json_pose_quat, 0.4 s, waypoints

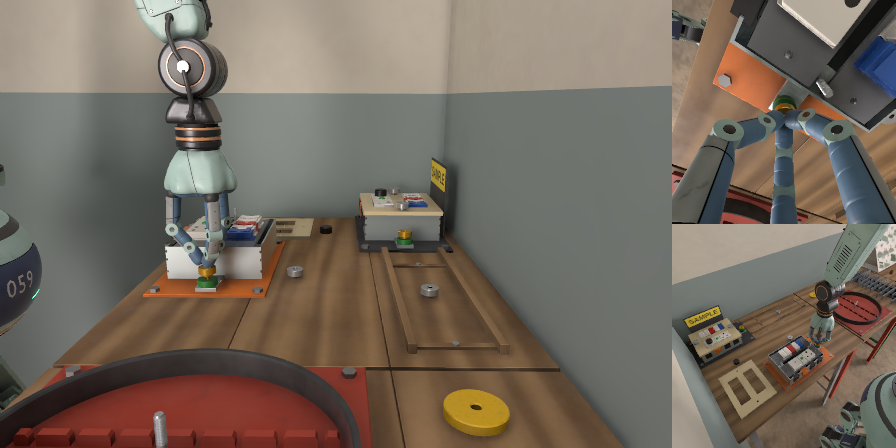R 337 -22 55, 0 1 -100, 100 -3 0, 2, tips 0 -8 147, 8 4 147, -8 4 147. Base. Camera 464 -718 271, 8 97 -24, 100 -8 0
{"arm": {"position": [0.337, -0.022, 0.055], "rotation": [0.004, -0.717, -0.697, -0.001], "gripper": 0.002, "thumb": [0.000, -0.008, 0.147], "index": [0.008, 0.004, 0.147], "middle": [-0.008, 0.004, 0.147]}, "base": [0.000, 0.000, 0.000]}

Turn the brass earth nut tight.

{"arm": {"position": [0.338, -0.022, 0.056], "rotation": [0.001, -0.337, -0.942, -0.004], "gripper": 0.000, "index": [0.007, 0.004, 0.147], "middle": [-0.007, 0.004, 0.147]}}
